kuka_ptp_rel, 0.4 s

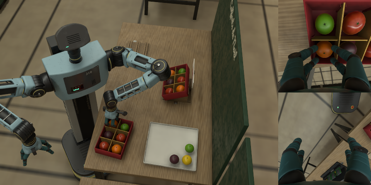R joints -3 119 11 117 -61 83 119, 387 -352 238, 0 0 -100, 0 100 0, 112, tips 19 -66 131, 19 66 131, -19 66 131, -19 -66 131. L joints 105 34 -116 138 -95 69 57, 276 84 65, 0 0 -100, 71 -71 0, 31, tips 19 24 131, 19 -24 131, -19 -24 131, -19 23 131. Torso joints 699. Base. Camera 1198 -250 1581, -54 30 -79, 47 88 1

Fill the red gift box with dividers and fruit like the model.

R: PTP_REL {A1 -0.08, A2 -0.01, A3 -0.01, A4 -0.09, A5 -0.01, A6 -0.01, A7 -0.08}
L: PTP_REL {A1 3.66, A2 -7.09, A3 10.31, A4 -6.21, A5 12.59, A6 4.75, A7 -0.42}
L: GRIP(70.3)
L: SET_thumb({thumb_x 0.0, thumb_y 13.9, thumb_z 0.0})
L: SET_index({index_x 0.0, index_y -13.3, index_z 0.0})
L: SET_middle({middle_x 0.0, middle_y -13.8, middle_z 0.0})
L: SET_ring({ring_x 0.0, ring_y 13.9, ring_z 0.0})
